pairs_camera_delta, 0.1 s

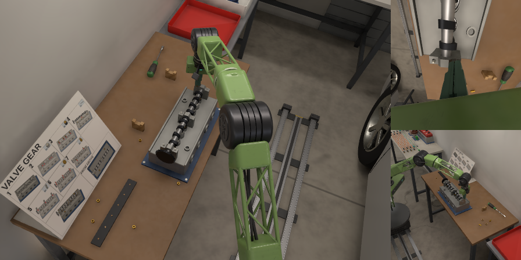R 8 -191 1450, -10 58 81, -99 -7 -8, 0. Base. Camera 1205, 11 -58 -81

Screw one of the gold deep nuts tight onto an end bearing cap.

position x=+0 y=+2 z=+3 rotation rx=-1.1 ry=+5.8 rz=+8.1 grip=+1 | base forward=+0 left=+0 turn_left=+0.0
